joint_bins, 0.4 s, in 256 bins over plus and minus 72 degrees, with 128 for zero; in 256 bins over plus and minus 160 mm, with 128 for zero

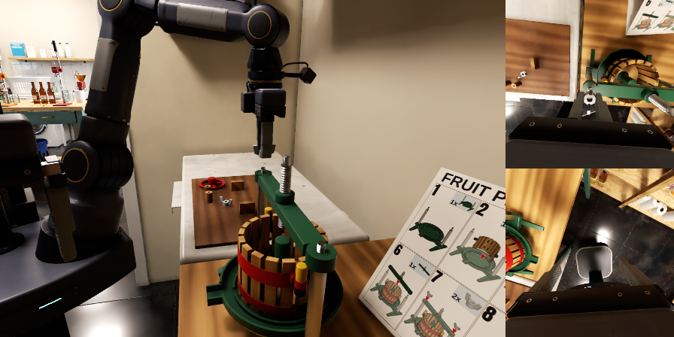R joints -35 35 5 74 -18 85 44, 445 26 279, 0 0 -100, 0 -100 0, 110. L joints 30 -3 1 92 -18 81 35, 323 452 281, 0 0 -100, 88 -47 0, 20. Torso joints 533. Base. Camera 731 68 436, -71 62 -33, 65 76 1

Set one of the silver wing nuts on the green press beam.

128 128 128 128 128 128 128 255 128 129 128 131 128 125 128 0 128 128 128 128
